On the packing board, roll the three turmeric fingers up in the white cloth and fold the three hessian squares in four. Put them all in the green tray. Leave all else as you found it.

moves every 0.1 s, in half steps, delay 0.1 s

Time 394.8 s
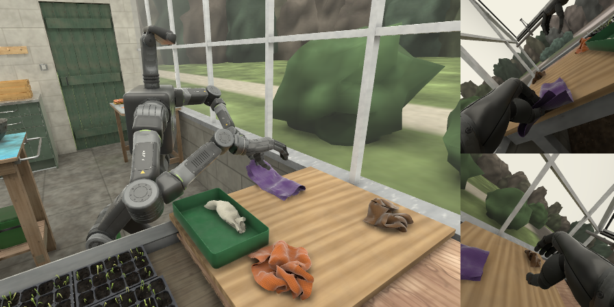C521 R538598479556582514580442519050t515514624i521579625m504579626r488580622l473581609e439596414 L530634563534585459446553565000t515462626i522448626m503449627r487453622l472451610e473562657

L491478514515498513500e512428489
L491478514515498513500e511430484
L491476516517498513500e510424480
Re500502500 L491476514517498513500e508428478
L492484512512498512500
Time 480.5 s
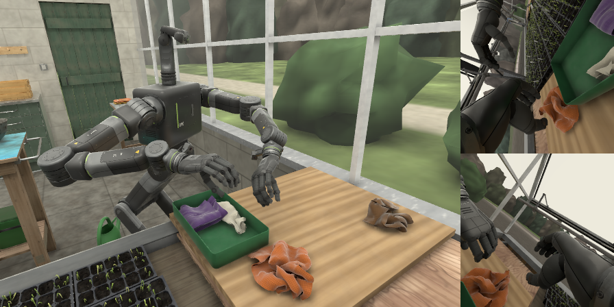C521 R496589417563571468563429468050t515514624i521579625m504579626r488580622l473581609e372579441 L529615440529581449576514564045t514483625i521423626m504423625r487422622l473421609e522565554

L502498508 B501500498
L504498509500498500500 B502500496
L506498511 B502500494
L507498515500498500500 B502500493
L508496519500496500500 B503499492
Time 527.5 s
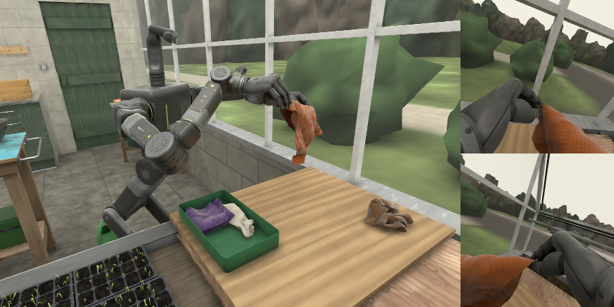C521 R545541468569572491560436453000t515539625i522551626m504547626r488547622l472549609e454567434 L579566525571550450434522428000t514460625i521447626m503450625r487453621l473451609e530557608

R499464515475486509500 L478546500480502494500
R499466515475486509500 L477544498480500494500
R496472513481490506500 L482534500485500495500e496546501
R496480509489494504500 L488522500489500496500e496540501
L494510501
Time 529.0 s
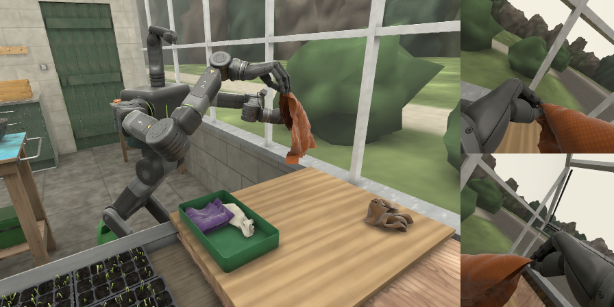C521 R545534470565574483569433473000t515539625i522551626m504547626r488547622l472549609e456560434 L574576524573537442434514426000t514460625i521447626m503450625r487453621l473451609e529569609

hold
hold
hold
hold
hold
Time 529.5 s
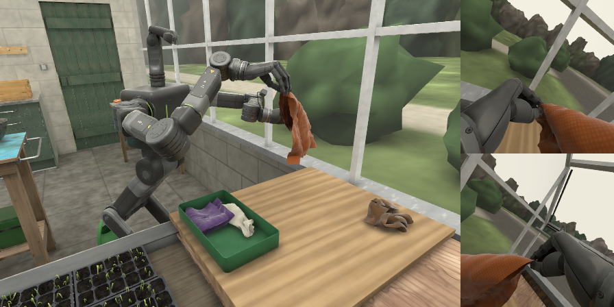C521 R545534470565574483569433473000t515539625i522551626m504547626r488547622l472549609e456560434 L574576524573537442434514426000t514460625i521447626m503450625r487453621l473451609e529569609

hold
L492506491498500498500e496520491
L486516480496500499500e494540479
L478528470493502497500e488562470
L472536463491502496500e481574463
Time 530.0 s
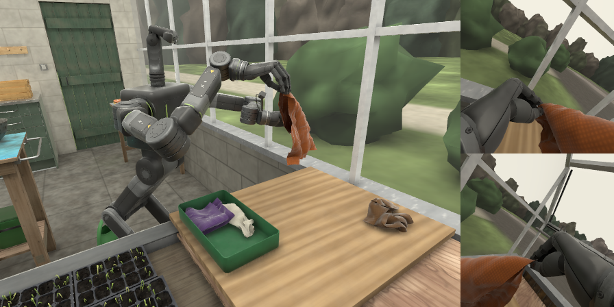C521 R545534470565574483569433473000t515539625i522551626m504547626r488547622l472549609e456560434 L571580520573535441434513426000t514460625i521447626m503450625r487453621l473451609e528577606

R498496502 L469540457489500496500e475578456
L469540455489500496500e469576455
L469542457489502496500e463576458
L472538459489502496500e460570461
L478530470493500495500e467552468
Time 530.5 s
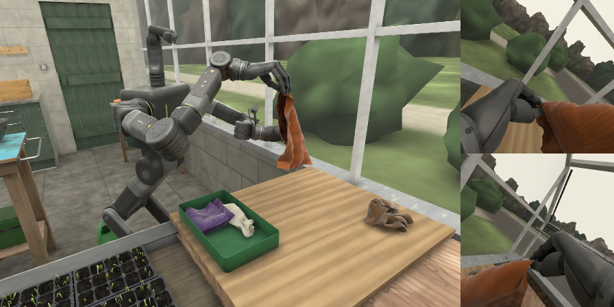C521 R545534471565574483569433473000t515539625i522551626m504547626r488547622l472549609e456559434 L564591508573527437433508426000t514460625i521447626m503450625r487453621l473451609e519597594

L484516481495500497500e478530480
L490508492e490516490
hold
hold
hold
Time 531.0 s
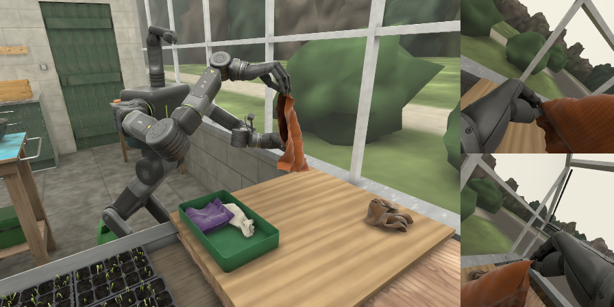C521 R545533470565574483569433473000t515539625i522551626m504547626r488547622l472549609e456559434 L562594505573524437434507426000t514460625i521447626m503450625r487453621l473451609e516602591

hold
Lt502492497i500504498m501498500r499496501l498496501
Lt502508500i501487502m500485502r499482502l497486502
Lt501523500i500478500m500474502r499474501l499473501
Lt501526500i500478499m500479500r500475500l502473499
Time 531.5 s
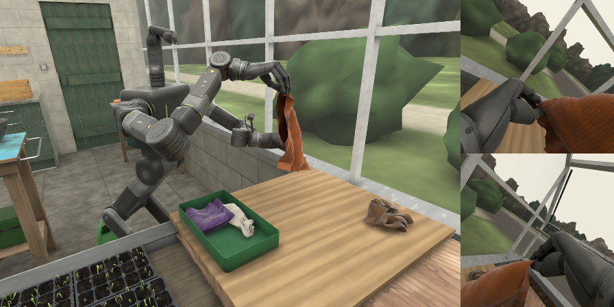C521 R545533470565574483569433473000t515539625i522551626m504547626r488547622l472549609e456559434 L562594505573524437434507426017t515468625i521436628m504436627r486436623l470436611e516602591

Li499486499m501488499r501486499
Li500492499m500493499r501492499
Lt500502500
hold
hold
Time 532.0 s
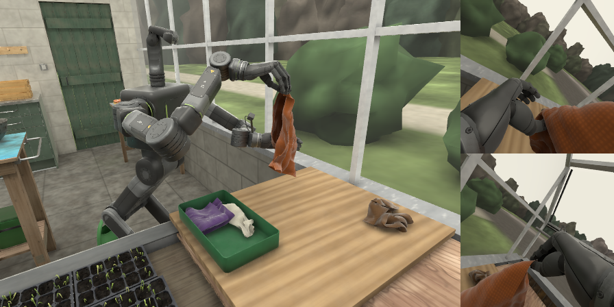C521 R545534470565574483569433473000t515539625i522551626m504547626r488547622l472549609e456560434 L562594505573524437434507426050t515486625i521420626m504421625r487420622l473419609e516602591

hold
hold
hold
hold
hold
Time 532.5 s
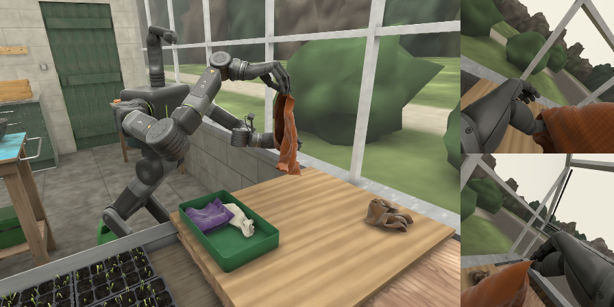C521 R545533470565574483569433473000t515539625i522551626m504547626r488547622l472549609e456560434 L562594505573524437434507426050t515486625i521420626m504420625r487420622l473419609e516602591

hold
L485502515496502499500e487520515
L469506530492502500500e475538529
L461508540490502500500e468546535
L463508538492504500500e466546535
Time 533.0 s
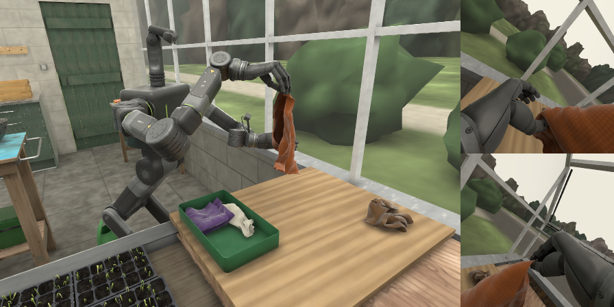C521 R545533470565574483569433473000t515539625i522551626m504547626r488547622l472549609e456559434 L557595510573521435432503426050t515486625i521420626m504420625r487420622l473419609e512608596

L465508537492504500500e464544534
L468506535491502498500e463538532
L478502521e475524519
L491500508498500500500
L498498500498500500500
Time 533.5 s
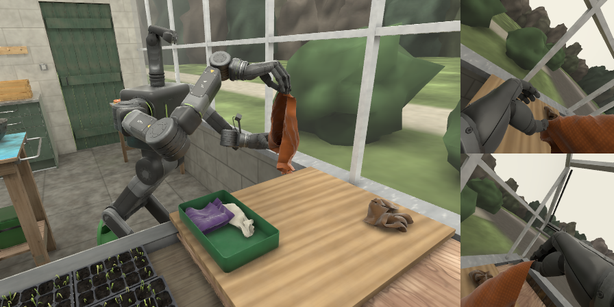C521 R545533471565574483569433473000t515539625i522551626m504547626r488547622l472549609e456559434 L550596516571518432431500428050t515486625i521420626m504420625r487420622l473419609e505616602

hold
hold
L498498502
hold
hold
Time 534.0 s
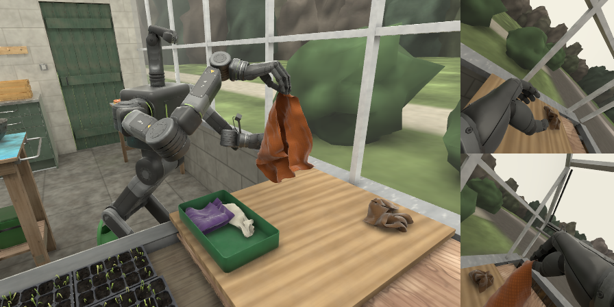C521 R545534471565574483569433473000t515539625i522551626m504547626r488547622l472549609e456559434 L550597516571517432431500428050t515486625i521420626m504420625r487420622l473419609e505616602

hold
hold
hold
hold
hold
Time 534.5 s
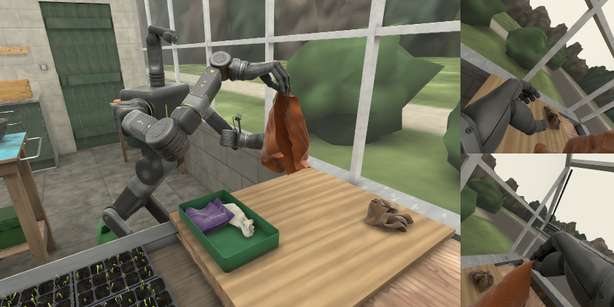C521 R545533471565574483569433473000t515539625i522551626m504547626r488547622l472549609e456559434 L550597516571517432431500428050t515486625i521420626m504420625r487420622l473419609e505616602

hold
hold
hold
hold
hold
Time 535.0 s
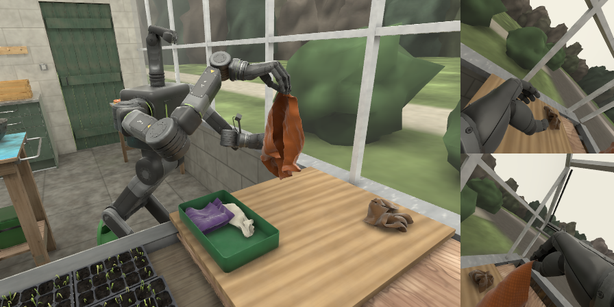C521 R545533471565574483569433473000t515539625i522551626m504547626r488547622l472549609e456559434 L550597516571517432431500428050t515486625i521420626m504420625r487420622l473419609e505616602

hold
hold
hold
hold
hold
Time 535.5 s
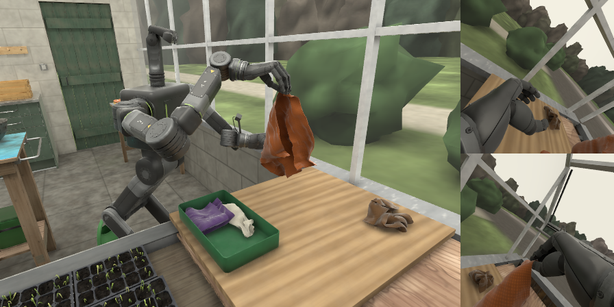C521 R545533471565574483569433473000t515539625i522551626m504547626r488547622l472549609e456559434 L550597516571517432431500428050t515486625i521420626m504420625r487420622l473419609e505616602

hold
hold
hold
hold
hold
